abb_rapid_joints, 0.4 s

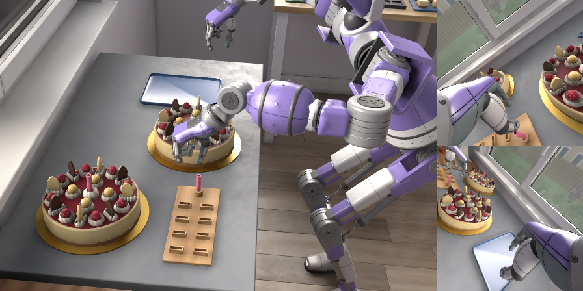R joints 139 66 -85 128 -100 74 -134, 477 -173 973, 0 0 -100, 94 34 0, 25, tips 15 19 125, 15 75 126, 6 43 74, -10 40 66. L joints 143 66 -108 96 83 -54 25, 600 316 907, -1 0 -100, -99 16 0, 18, tips 15 -24 124, 15 -70 126, 6 -43 74, -10 -40 66. Torso joints 302. Base. Camera 678 1414 1756, -11 -80 -59, -99 10 4
T_ROB_R: MoveAbsJ [139.0,65.5,-85.3,128.4,-100.2,73.7,-133.9], vmax, fine, tool0;
T_ROB_R: g_MoveTo 24.9;
T_ROB_R: Set_thumb [15.1,18.9,124.7];
T_ROB_R: Set_index [14.9,74.5,125.6];
T_ROB_R: Set_middle [6.5,43.2,74.3];
T_ROB_R: Set_ring [-10.2,40.3,65.7];
T_ROB_L: MoveAbsJ [142.7,65.7,-107.7,96.5,82.9,-54.0,25.0], vmax, fine, tool0;
T_ROB_L: g_MoveTo 18.2;
T_ROB_L: Set_thumb [15.2,-23.5,124.1];
T_ROB_L: Set_index [15.0,-70.3,125.6];
T_ROB_L: Set_middle [5.9,-43.2,73.5];
T_ROB_L: Set_ring [-9.7,-40.2,65.7];
Set_torso [301.5];
Set_base [0.0,0.0,0.0];

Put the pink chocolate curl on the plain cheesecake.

T_ROB_R: MoveAbsJ [138.9,65.5,-85.4,128.4,-100.3,73.7,-133.9], vmax, fine, tool0;
T_ROB_R: g_MoveTo 24.6;
T_ROB_R: Set_thumb [15.2,18.9,124.7];
T_ROB_R: Set_index [14.8,74.5,125.6];
T_ROB_R: Set_middle [6.5,43.4,73.8];
T_ROB_R: Set_ring [-10.2,40.3,65.8];
T_ROB_L: MoveAbsJ [142.4,67.3,-110.5,93.4,85.1,-50.5,19.1], vmax, fine, tool0;
T_ROB_L: Set_thumb [15.2,-23.7,124.1];
T_ROB_L: Set_index [15.4,-69.8,124.9];
T_ROB_L: Set_middle [5.9,-43.2,74.5];
T_ROB_L: Set_ring [-9.7,-40.2,65.9];
